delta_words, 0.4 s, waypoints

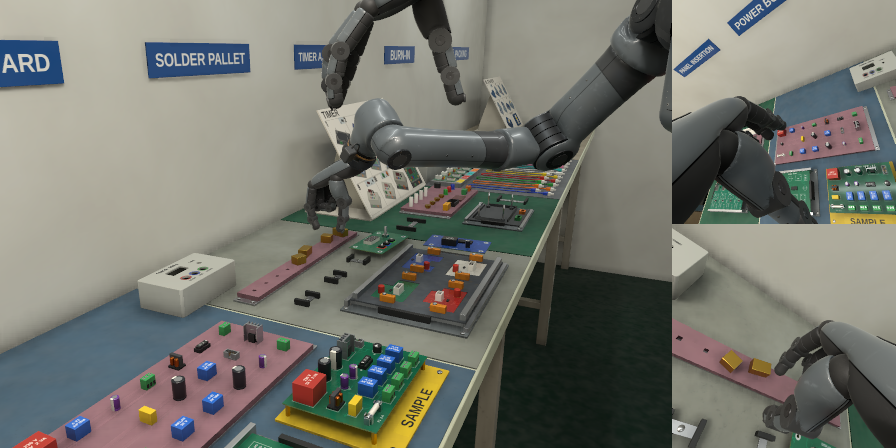R -16 318 1037, 2 100 -2, -80 3 60, 22, tips 17 20 124, 26 73 125, 6 44 75, -13 40 66. L 59 39 567, 0 100 0, 100 0 -3, 96, tips 17 13 122, 29 -106 123, 6 -107 125, -18 -107 121. Base. Camera 401, 0 30 96, 100 1 0

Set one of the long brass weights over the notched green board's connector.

R left 46 down 27 away 17 tipaway 1 tipleft 1t500500500i500500500m500500499r500500500 L right 0 tipaway 0
